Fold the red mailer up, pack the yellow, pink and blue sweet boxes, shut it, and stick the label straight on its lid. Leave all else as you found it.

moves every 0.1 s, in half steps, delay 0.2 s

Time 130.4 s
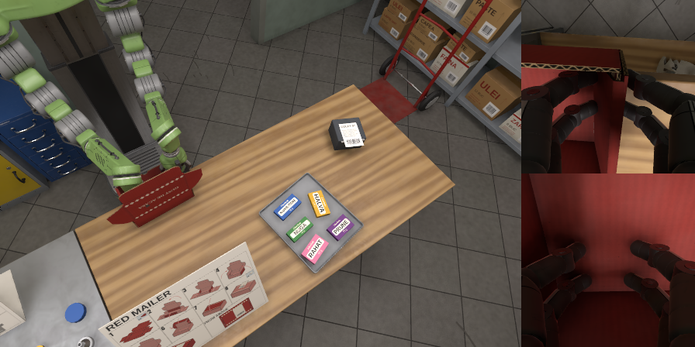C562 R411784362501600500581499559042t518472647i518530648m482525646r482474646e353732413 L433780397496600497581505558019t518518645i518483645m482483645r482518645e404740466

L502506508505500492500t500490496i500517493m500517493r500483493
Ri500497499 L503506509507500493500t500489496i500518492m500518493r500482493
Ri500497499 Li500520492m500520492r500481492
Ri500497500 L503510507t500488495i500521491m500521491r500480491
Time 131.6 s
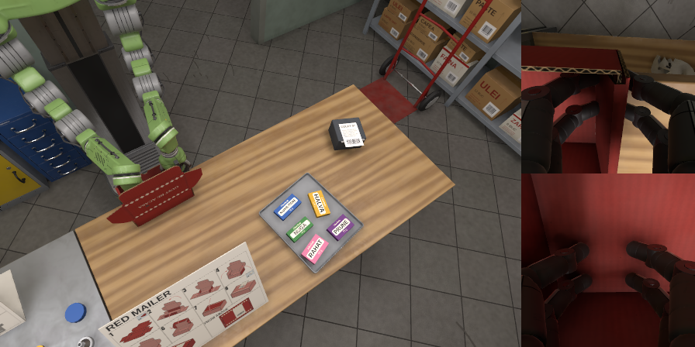C562 R411784362501600500581500559035t518474646i518526646m482526647r482474646e353733413 L433781398500600499581501558009t518515643i518489642m482489642r482514643e403740467

Lt500486494i500520490m500520490r500477489
Rt501499500 Lt500486493i500521489m500521489r500476488
R497488508 Lt500485493i500522488m500522488r500475488
R494468517501502503500t501499501 Lt500484492i500523487m500523487r500474487
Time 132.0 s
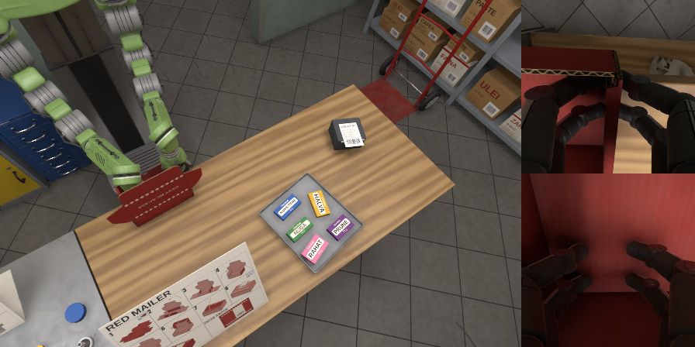C562 R411784362501600500581499559035t518474646i518526646m482526647r482474646e353733413 L433782398500600499581500559003t518512642i518493641m482492641r482511642e403740466

R491438521t500501500 Li500524486m500524486r500473486
R490412520t500499500i500502500m500502500r500498500
R479408510498502499500t500494500i500507500m500507500r500493500
R466418501496504499500i500507500
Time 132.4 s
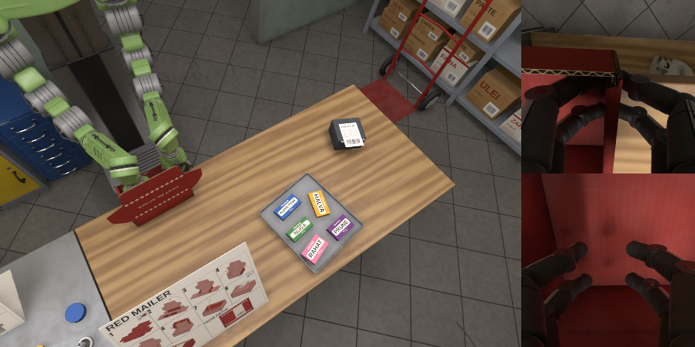C562 R409775366500600500582500558036t519473647i518526646m482526647r482474646e352730414 L433782398500600499581500559003t518512642i518493641m482492641r482511642e403740466

R441446488491506496500
R418474472484510492500
R403490465482512491500 L503518492
R398494462479512491500e426526526 L514516475e505508492
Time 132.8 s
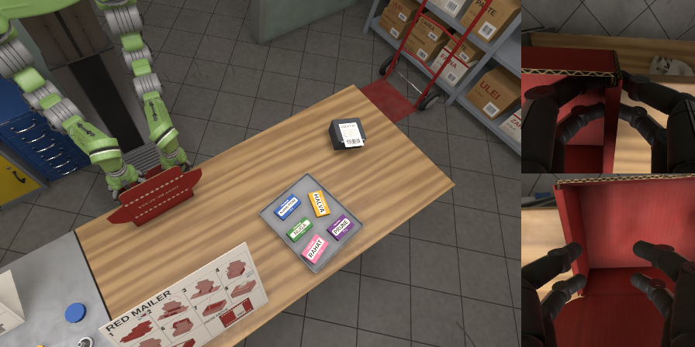C562 R400760365503600493584501555049t519468647i518532646m482532647r482468646e346724417 L433782398500600499581500558003t518512642i518493641m482492641r482511642e403740466

R399496460479512491500e429528528 L523514465e519494467
R401496462479512491500 L527512463502502501500
R401496462479512491500 L528512464
R403494463479512491500 L527510465
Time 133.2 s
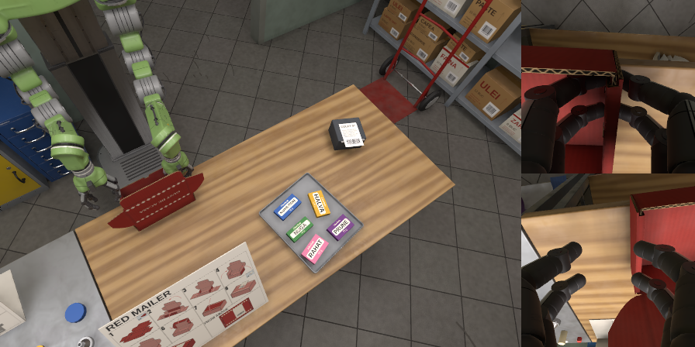C562 R378759357510597478588502547049t519467647i518533646m482533647r482467646e330732423 L436782393500600500581500558003t518512642i518493641m482492641r482511642e406738462

R401494464479512491500 L526508467
R400494466479512491500 L525508466
R401496464479512491500 L518506476
R403496465479512491500 Lt500485493i500522488m500522488r500476488
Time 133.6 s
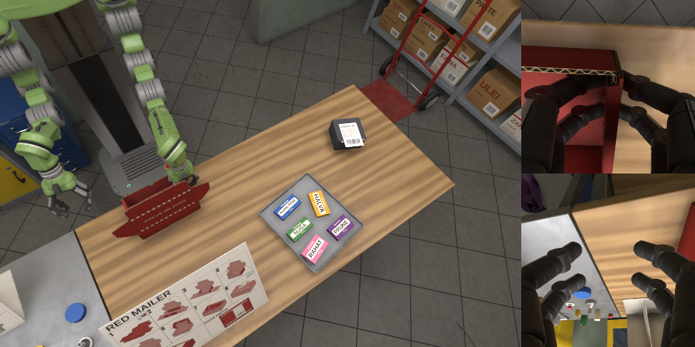C562 R356757348515591462592502539049t519467647i518533646m482533647r482467646e318741428 L442782385500600500582500558003t518512642i518493641m482492641r482511642e410734454

R432496477486510493500 Lt500493497i500510495m500511495r500488495
R471498493e491518499 Lt500501500i500501500m500501500r500499500e500502500
Li500499500m500499500r500501500
R503500502499500502500 Lt500501500i500499500m500499500r500501500
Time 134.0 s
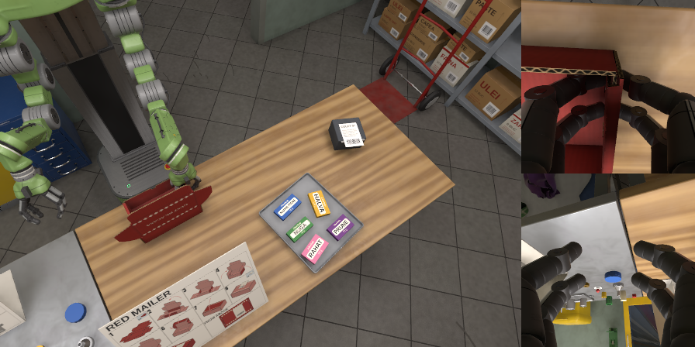C562 R339756341517585450595500532049t519467647i518533646m482533647r482467646e309748432 L444782382500600500582500558004t518513643i518492641m482491641r482511642e412732451

Lt500502500i500498500m500499500r500501500
R501498503 Lt500504500i500497500m500497500r500503500
Lt500509502i500488503m500489503r500509502
Lt500509503i500486504m500485504r500511503
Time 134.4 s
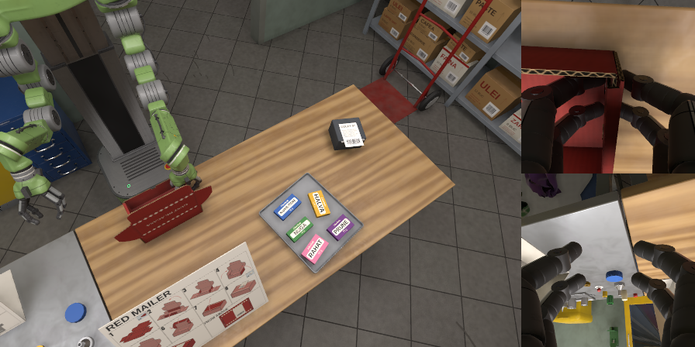C562 R340757341516585450595500532049t519467647i518533646m482533647r482467646e310749432 L444783382500600500582500558009t518515643i518490642m482489642r482514642e412732452

Lt500506503m500489504r500509503
Lt500503502i500494502m500494502r500505502
L504484505496502507500i500497501
L509460508490502512500t500501501
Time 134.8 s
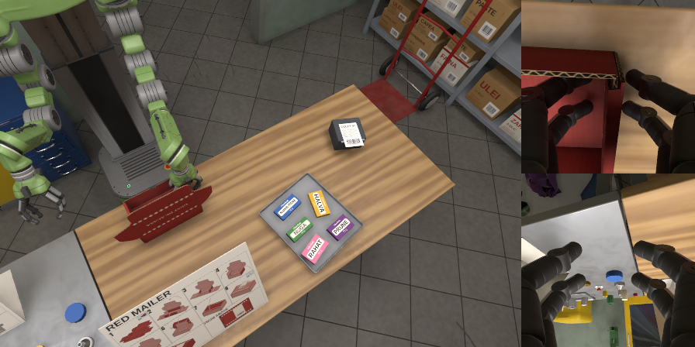C562 R339756341516585450595501532049t519467647i518533646m482533647r482467646e310749432 L444783383500600500582500558031t518524646i518477646m482476646r482524645e412732452

L513446509486502517500t500501500m500499500
L512446510487502520500
L514444512486500522500r500501501
L516446513484500525500i500499500
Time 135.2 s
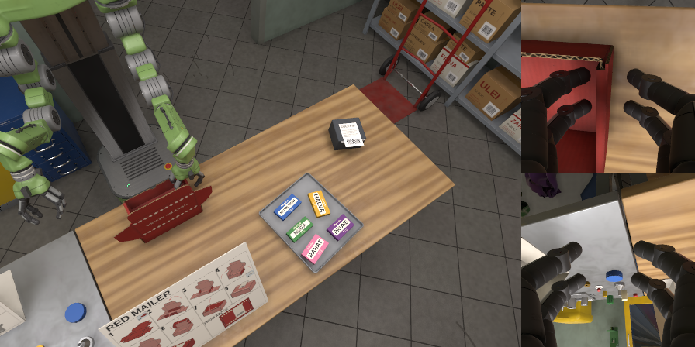C562 R340756341516585450595500532049t519467647i518533646m482533647r482467646e310749432 L446774383490599493582512556035t518526647i518475646m482475646r482525646e414729454

L516466513487500520500
L516492513493500510500
L511512509498500503500
L502520504
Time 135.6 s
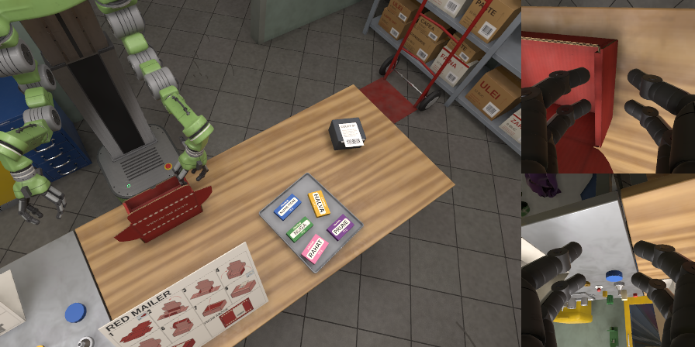C562 R340756341516585450595501532049t519467647i518533646m482533647r482467646e310749432 L449766385476596483579530554036t518526646i518474646m482474646r482526647e420723458

L498524503
L498524503
L498528503
L498536503i500501501m500500501
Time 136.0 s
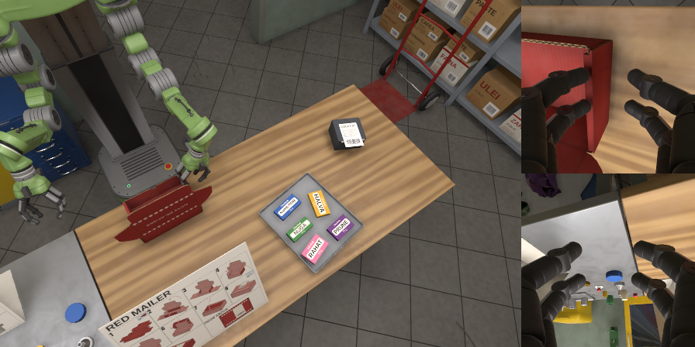C562 R340756341516585450595501532049t519467647i518533646m482533647r482467646e310749432 L450769386475595482579531553036t518526646i518474646m482474646r482526647e421725459

L499538504
hold
Li500502502
Li500503503m500502502
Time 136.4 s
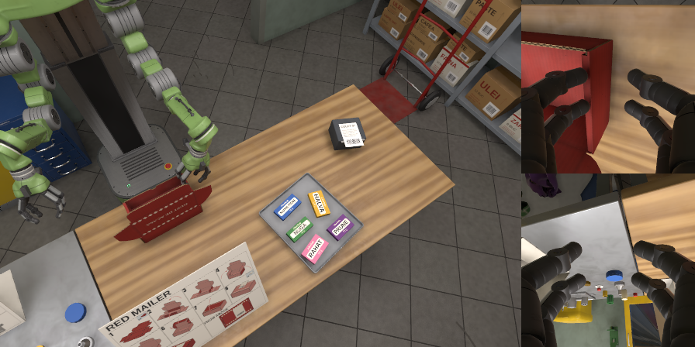C562 R339756342517585449595500532049t519467647i518533646m482533647r482467646e310749431 L450770386474594480578533553038t518526646i518472645m482473646r482526647e422726459

hold
Li500504503m500503502
hold
R504498498
L498534503507500497500i500505502m500503501
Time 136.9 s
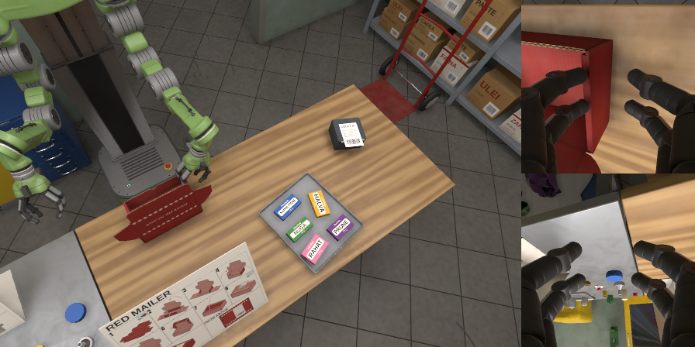C562 R339756342516585449595500532049t519467647i518533646m482533647r482467646e310749431 L450770386474594480578533553038t518526646i518472646m482473647r482526647e422726459

Lm500503501
L498536503m500503501
hold
L498528503i500505502m500503501
Re500498500 L498508503e496506495
L499486504i500505501
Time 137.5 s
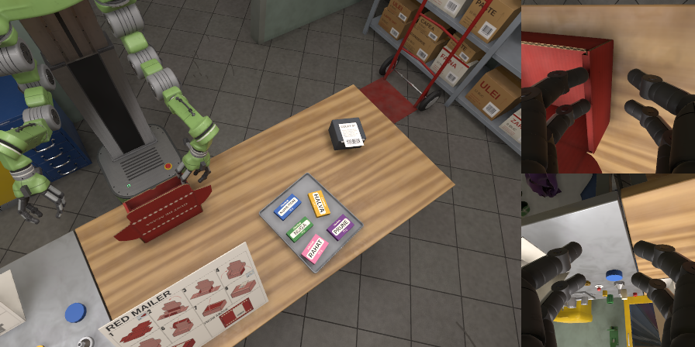C562 R339756342516585449595500532049t519467647i518533646m482533647r482467646e310749431 L450770386473594480578534552037t518526646i518473647m482473647r482526647e422726459

L506464509507500493500
L513448520509500487500t500503500i500499499m500498499r500503499
L514454545513500480500t500508500i500490499m500490499r500508500
L508474565519502472500t500513500i500483499m500484499r500513500
